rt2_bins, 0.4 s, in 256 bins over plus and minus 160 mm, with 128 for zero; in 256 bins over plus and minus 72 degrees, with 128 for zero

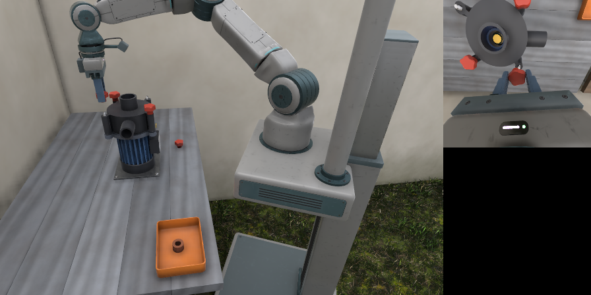R 624 114 1066, -1 0 -100, -54 84 1, 36. Base. Camera 33 814 1401, 24 -82 -52, -96 -29 2

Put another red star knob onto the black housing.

0 129 132 119 128 127 138 193 128 128 128
